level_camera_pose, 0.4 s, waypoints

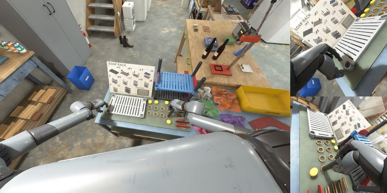R 207 692 299, 0 100 0, -60 1 80, 20, tips 17 25 124, 25 61 125, 6 62 125, -13 40 66. L -340 749 336, -1 100 0, -48 0 -88, 19, tips 16 -22 123, 26 -71 125, 6 -44 75, -13 -40 66. Base. Head -10 59. Camera 856, 0 86 52, 100 0 0
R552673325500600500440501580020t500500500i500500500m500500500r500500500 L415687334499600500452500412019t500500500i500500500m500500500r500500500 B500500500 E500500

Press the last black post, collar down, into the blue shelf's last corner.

R551663326500600500440500580001t505537485i499483492m500484492r500500496 Li500499500 E501500
